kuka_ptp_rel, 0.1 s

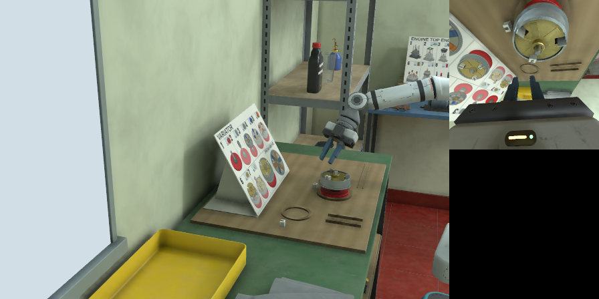R joints -21 8 97 39 52 96, 540 305 152, 23 62 -75, -97 13 -19, 24. Torso joints 239. Base. Camera -25 1949 799, 48 -81 -34, -86 -51 0

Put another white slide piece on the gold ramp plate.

PTP_REL {A1 -0.26, A2 1.29, A3 -2.69, A4 -2.44, A5 1.79, A6 -2.13}
GRIP(31.1)
